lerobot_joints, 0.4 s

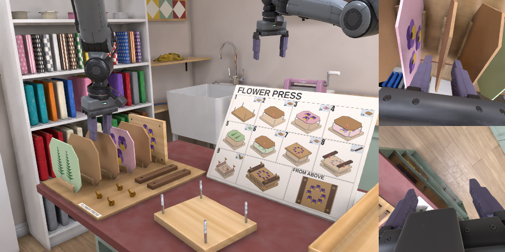R joints 43 -6 -12 68 0 -102 14, 662 -126 1200, 16 -3 -99, -2 -100 3, 94. L joints 70 52 -108 63 -45 -4 133, 538 503 1003, 18 9 -98, -49 87 -1, 36. Torso joints 773. Base. Camera -509 491 1286, 94 -24 -26, -26 -96 -4
{"right_j1.pos": 42.6, "right_j2.pos": -6.0, "right_j3.pos": -12.3, "right_j4.pos": 67.7, "right_j5.pos": 0.3, "right_j6.pos": -101.9, "right_j7.pos": 14.1, "right_grip.pos": 100, "left_j1.pos": 69.9, "left_j2.pos": 52.2, "left_j3.pos": -107.9, "left_j4.pos": 62.7, "left_j5.pos": -45.2, "left_j6.pos": -4.1, "left_j7.pos": 132.9, "left_grip.pos": 38, "t1.pos": 772.8, "forward.pos": 0.0, "left.pos": 0.0, "turn_left.pos": 0.0}

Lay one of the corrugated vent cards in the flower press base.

{"right_j1.pos": 42.6, "right_j2.pos": -6.0, "right_j3.pos": -12.3, "right_j4.pos": 67.7, "right_j5.pos": 0.3, "right_j6.pos": -101.9, "right_j7.pos": 14.1, "right_grip.pos": 100, "left_j1.pos": 69.9, "left_j2.pos": 52.2, "left_j3.pos": -107.9, "left_j4.pos": 62.6, "left_j5.pos": -45.2, "left_j6.pos": -4.0, "left_j7.pos": 132.9, "left_grip.pos": 1, "t1.pos": 772.8, "forward.pos": -0.1, "left.pos": -0.1, "turn_left.pos": 0.0}
